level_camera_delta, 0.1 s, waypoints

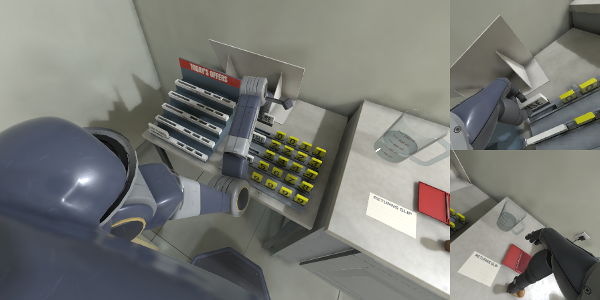R 542 351 157, 0 100 0, 53 0 85, 96, tips 15 -12 123, 21 106 124, 4 106 125, -13 107 122, -28 104 102. L 150 552 546, 2 100 3, -47 3 -88, 0, tips 15 -37 124, 16 -57 126, 7 -44 68, -10 -40 60, -21 -40 55. Base. Head 32 56. Camera 1470, 0 83 56, 100 0 0

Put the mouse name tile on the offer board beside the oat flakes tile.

R500500500500500500500 L487451499501499501500t501488496i502511496m500500498r500500498l500499499 B500500499 E499500
